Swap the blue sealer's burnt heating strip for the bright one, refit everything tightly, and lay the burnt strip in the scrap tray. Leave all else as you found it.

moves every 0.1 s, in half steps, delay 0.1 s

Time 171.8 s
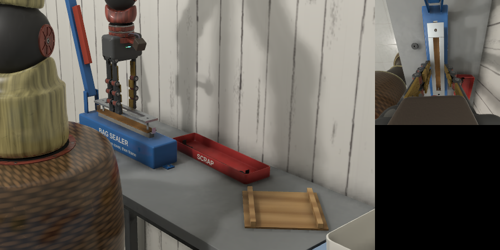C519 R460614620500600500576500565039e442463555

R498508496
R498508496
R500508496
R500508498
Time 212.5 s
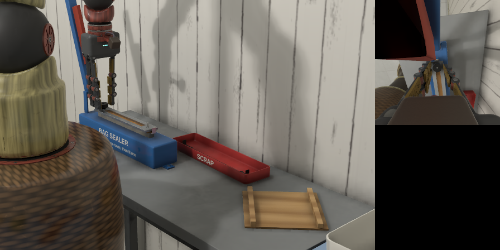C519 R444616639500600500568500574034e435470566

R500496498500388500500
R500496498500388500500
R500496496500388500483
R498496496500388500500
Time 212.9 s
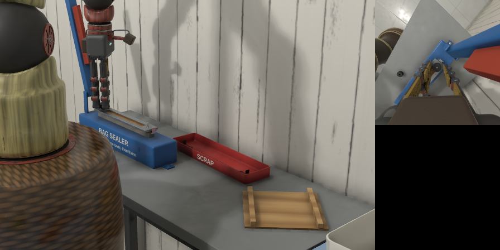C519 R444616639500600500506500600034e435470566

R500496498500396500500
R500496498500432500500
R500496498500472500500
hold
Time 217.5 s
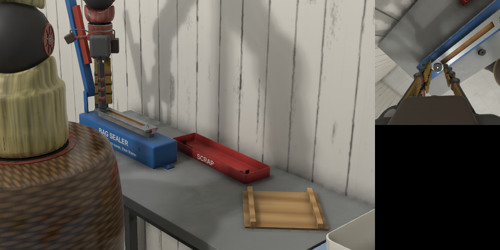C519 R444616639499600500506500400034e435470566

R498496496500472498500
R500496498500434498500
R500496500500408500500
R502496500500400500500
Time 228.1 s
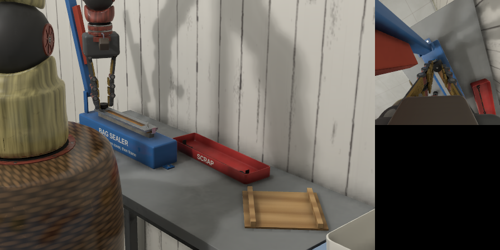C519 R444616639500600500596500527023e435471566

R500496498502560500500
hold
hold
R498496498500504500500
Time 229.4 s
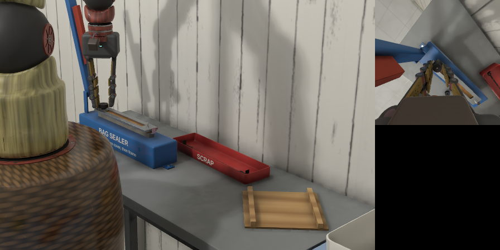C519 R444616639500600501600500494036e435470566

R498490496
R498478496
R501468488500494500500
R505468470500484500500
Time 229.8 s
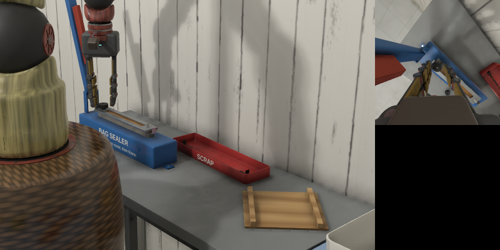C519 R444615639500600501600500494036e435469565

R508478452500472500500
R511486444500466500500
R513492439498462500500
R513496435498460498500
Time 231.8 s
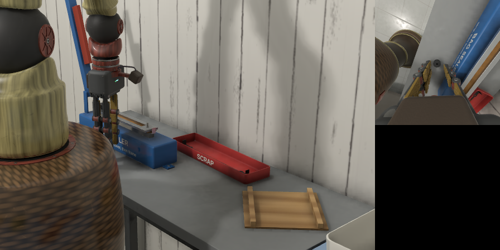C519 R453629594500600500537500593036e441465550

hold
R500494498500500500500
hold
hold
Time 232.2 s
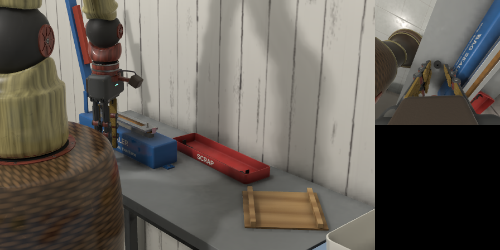C519 R453631594500600500535500594036e441466551

R500498498
hold
hold
R500504498
R500510498
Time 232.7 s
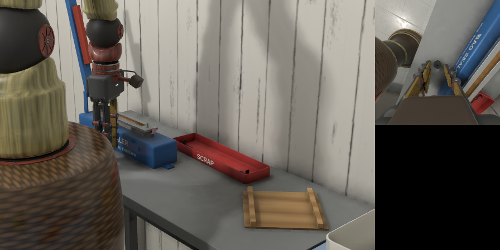C519 R453631594500600500535500593036e441466551

R498518498
R498518500
R498518498
R500514498
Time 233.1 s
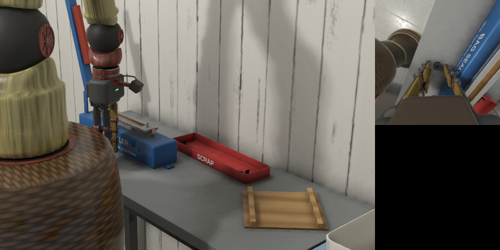C519 R453635594500600500536500593036e442470555

hold
hold
hold
R500496498500500500484
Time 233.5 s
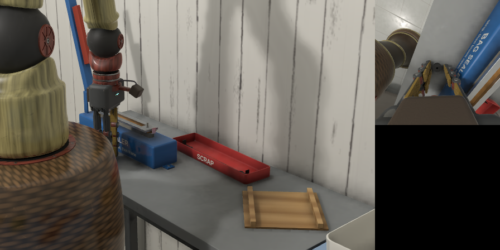C519 R453637594500600500536500593036e442470556

R500498498
hold
hold
hold
hold
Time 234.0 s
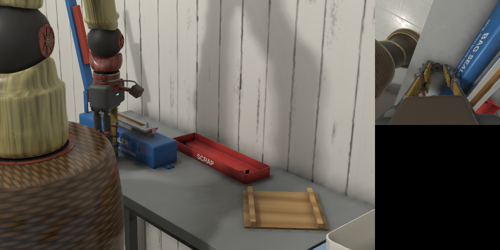C519 R453637594500600500536500593026e443470556

hold
hold
R500496498500500498495
hold
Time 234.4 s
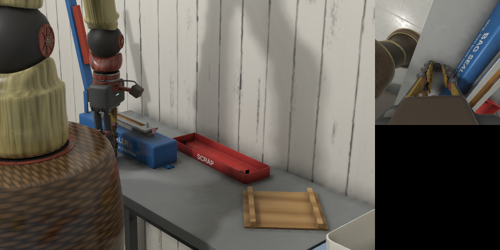C519 R453637594500600500536500593024e443470556

hold
hold
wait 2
R498484496
R498470496500498500500
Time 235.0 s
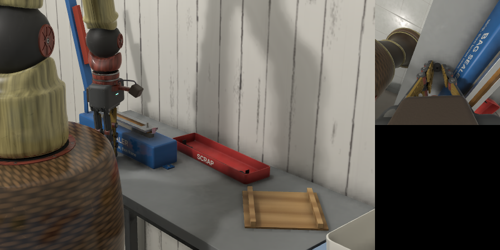C519 R453637594500600500536500593024e442470555

R498454498500484500500
R500444498500470500500
R500440498500462500500
R500440498500462500500
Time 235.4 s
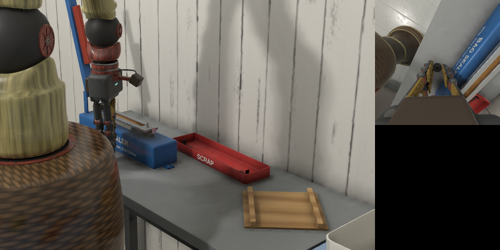C519 R453629594500600500526500597024e441465550

R502442498500462500500
R504444500500460500500
R508450500500460502500
R514456503498460500500
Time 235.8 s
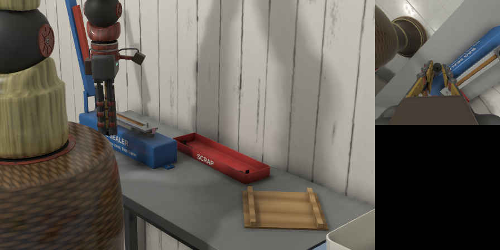C519 R453618594500600501498499600024e439458542

R520462505498460500500
R526468507500460500500
R534474510500462500500
R540480510500462500500
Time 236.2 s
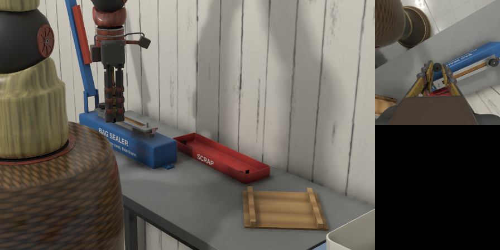C519 R458610595500600500467500594024e440455537

R543488512500460500500
R547492512500460500500
R547496512500460498500
R543498512500462498500
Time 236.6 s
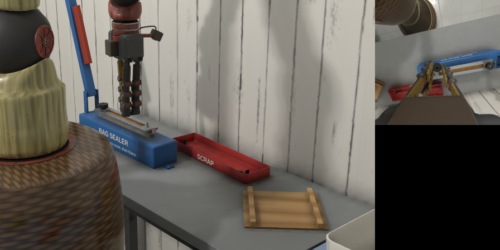C519 R466608598499600500445500584024e443455538

R540504510500464498500
R538508510502468500500
R528514505502476500500
R514518501500484500500
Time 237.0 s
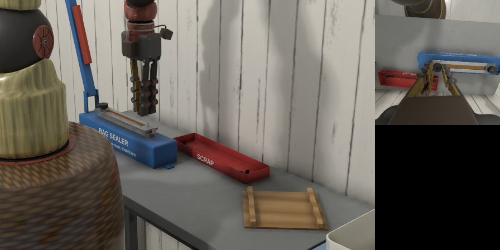C519 R474609601500600500426500567024e447457541

R504512498
R500504498
hold
hold
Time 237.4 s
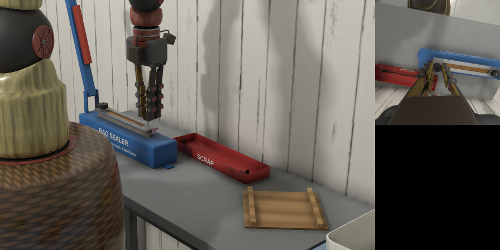C519 R476612601500600500421500562024e449459544

hold
R500498498
R498504498
R498508498
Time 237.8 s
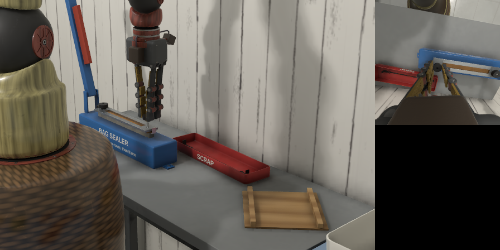C519 R476612601500600500421500562024e449459544

R498510498
R500508498
R500506496
hold
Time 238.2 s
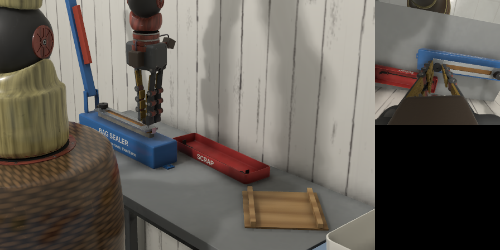C519 R476615601500600500421500562024e450461546

R500498498502500498500
hold
hold
R500498498500544500500
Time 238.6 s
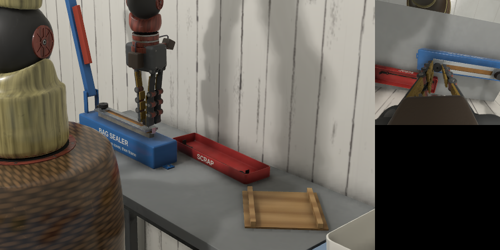C519 R476615601500600500421500562024e450461545

R500498498500586500500
R500498498500608500500
R502496498502610500500
R502498498502612500500
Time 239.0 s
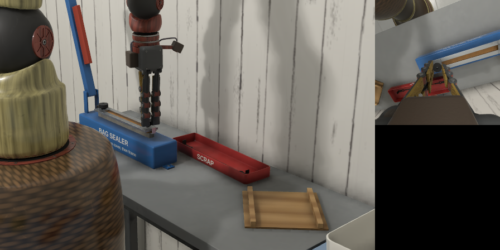C519 R476615601500600500476500597024e450461546

R502498498500612500500
R500498496500612500500
R500496496500610498500
R500498496500610498500
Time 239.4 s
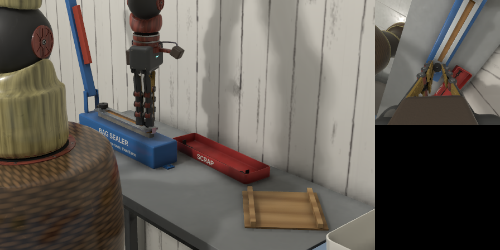C519 R476615601500600500543500590024e450461546

R500498496500612500500
R500496496502612500500
R500496496502612500500
R500496496500610498500
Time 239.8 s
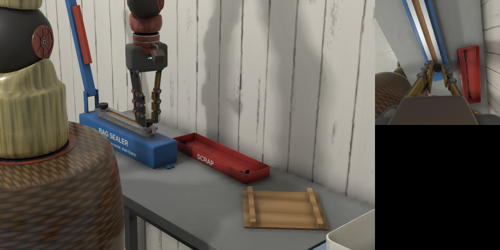C519 R476616601500600500597500525024e450461545

R500498496500610498500
R498498496500610500500
R498498496502612500500
R498498498500612500500
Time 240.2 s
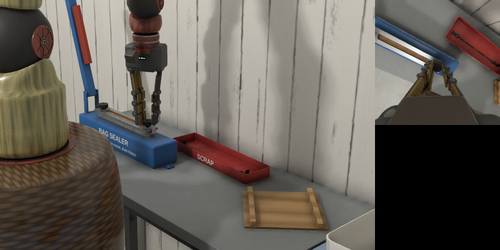C519 R476616601500600500587500450024e450461545

R498496498500612500500
R498496498500610500500
R498498498502610498500
R498496498502610498500
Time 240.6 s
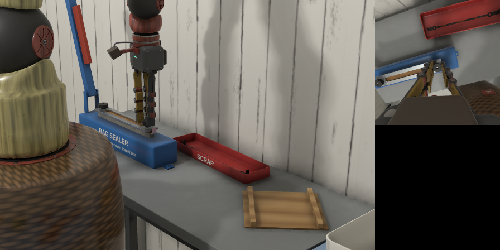C519 R476616601500600500536500407024e450461545

R498496498502612500500
R498496498502612500500
R500496500502612500500
R500498500500610500500
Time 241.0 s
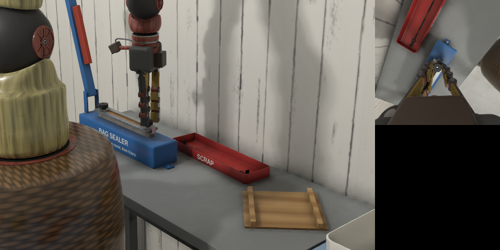C519 R476616601500600500460500408024e449461545

R500498500502610500500
R500498500502612500500
R500496500502612500510
R500496500500612498500
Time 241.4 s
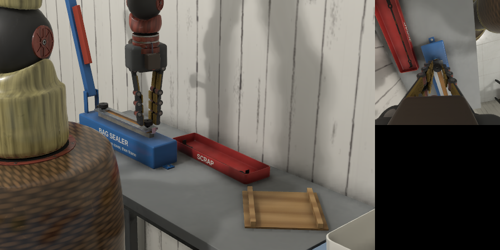C519 R476616601500600500404500472024e450461546

R500496500500596498500
R500496500502524500500
R500498496502446500500
R500496494500400500500
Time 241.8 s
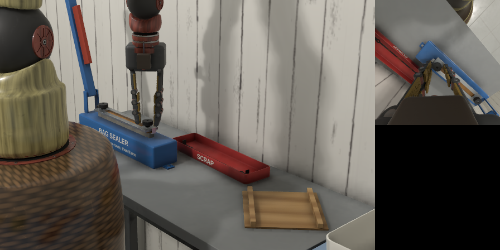C519 R476616601500600500400500493034e450461545

R500496494500388500500
R500494498500388500500
R500496498500388500500
R498496498500388500500
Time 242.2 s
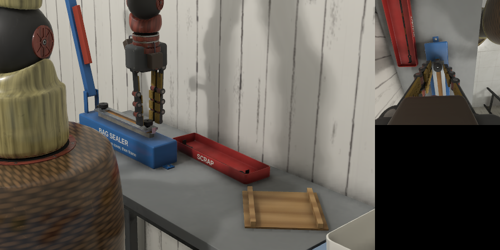C519 R476615601500600500427501432034e450461545

R498496496500388500500
R500496496500388500500
R500496496500388500500
R500496496500390500500
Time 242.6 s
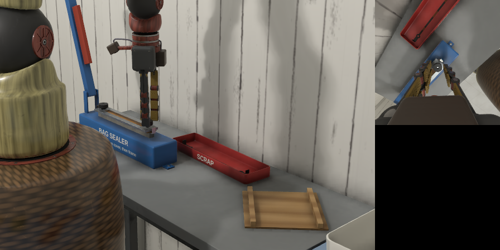C519 R476615601500600501506501400034e450461545

R500496498500390500500
R500496498500388500500
R500498498498388500500
R498498496500388500500
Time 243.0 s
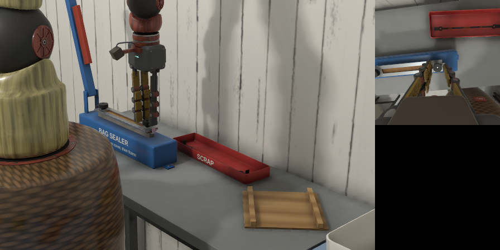C519 R476615601500600500574500433034e450461545

R498498498500388500500
R500496496500388500500
R500496498500390500500
R500496498500390500500
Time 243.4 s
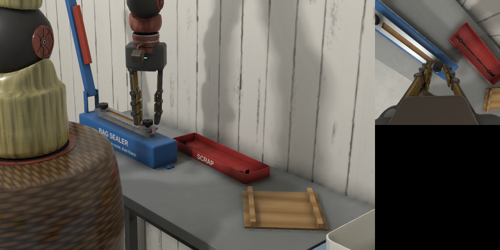C519 R476615601500600500600500505034e450461545

R500496498500388500500
R500496498500388500500
R498498496500388500500
R498498496500388500500
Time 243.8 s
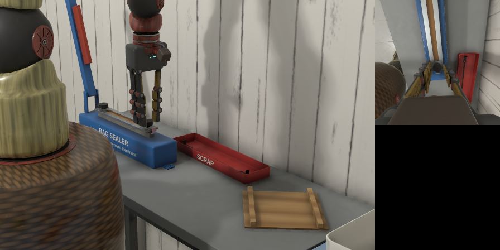C519 R476615601500600500568500574034e450461545

R498496498500388500500
R500496498500390500500
R500496498500390500487
R500498496500388500500
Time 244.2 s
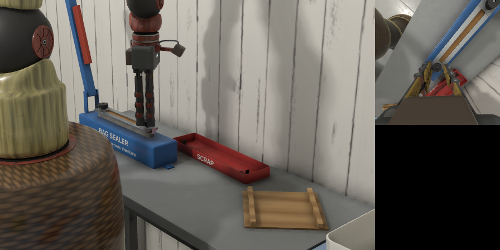C519 R476615601500600500506500600034e450461545

R500496498500396500500
R498496498500432500500
R498496498502472500500
hold
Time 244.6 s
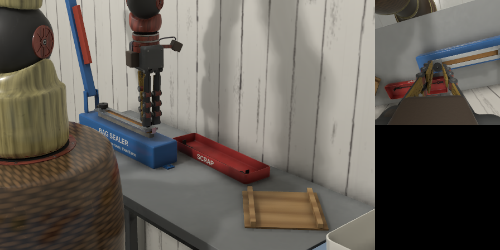C519 R476615601500600500449500586024e449461545

R500498496500500500500
hold
R500498496500500500496
hold
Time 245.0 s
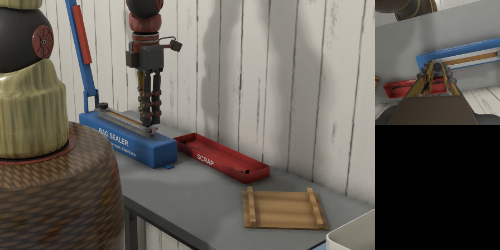C519 R476615601500600500448500586024e450461545

hold
R500498496500544500500
R500498496500588500500
R500498496500610500500
R500498496500612500500
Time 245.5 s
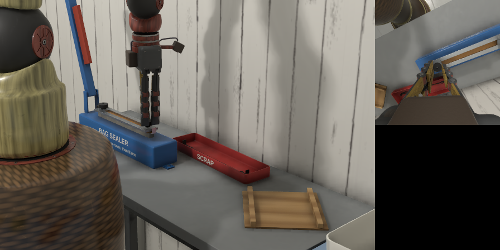C519 R476615601500600500475500597024e450461545

R500498496500612500500
R498498496500612500500
R498498498500612500500
R498498498500612500500
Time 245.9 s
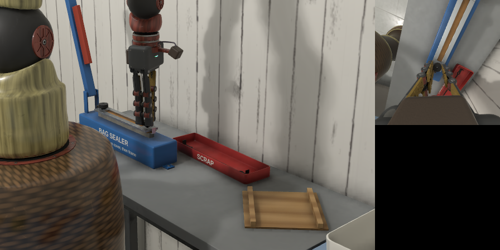C519 R476615601500600500558500581024e450461545

R498498498502612500500
R498498498502610500500
R498498498500610500500
R498498498500612500500
